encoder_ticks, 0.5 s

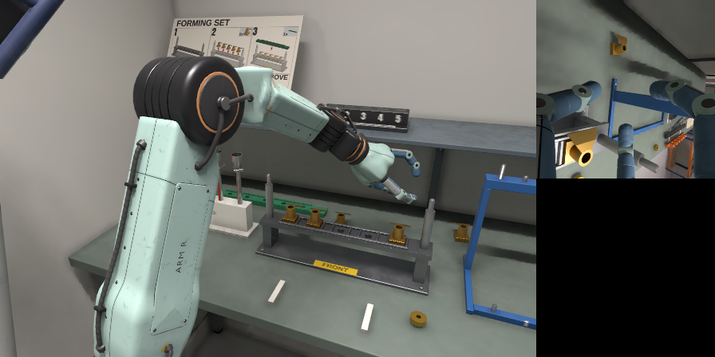R joints 13 6 98 -58 36 131, 558 -258 184, 45 -65 -61, -36 -76 54, 56, tips 0 -36 146, 31 18 147, -31 18 147. Torso joints 76. Base. Camera -235 -282 558, 82 37 -42, 40 -92 -3
2197,2114,3164,1385,2459,3537,56,0,-36,146,31,18,147,-31,18,147,76,0,0,2048

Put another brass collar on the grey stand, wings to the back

2290,2256,3058,1568,2324,3357,56,0,-36,146,31,18,147,-31,18,147,76,0,0,2048
